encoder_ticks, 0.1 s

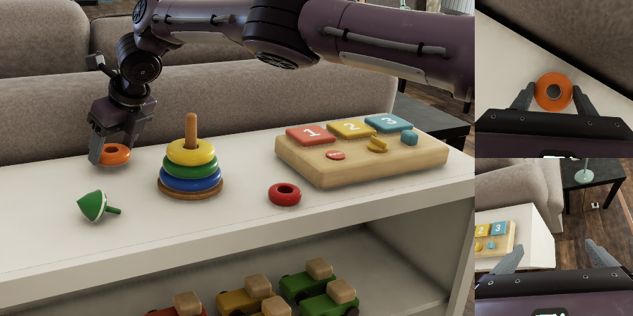R joints 61 109 -31 142 -64 7 -42, 422 -322 242, 67 10 -73, 2 -99 -13, 110. L joints 95 38 -122 34 -54 15 -59, 697 525 30, 36 17 -92, 43 -90 0, 66. Torso joints 523. Camera -239 738 462, 81 -41 -42, -43 -90 5
2747,3291,1691,3659,1314,2126,1573,110,3132,2483,661,2431,1432,2221,1375,66,523

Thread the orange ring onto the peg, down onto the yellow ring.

2749,3292,1690,3660,1315,2127,1573,110,3200,2524,669,2514,1385,2192,1364,56,523
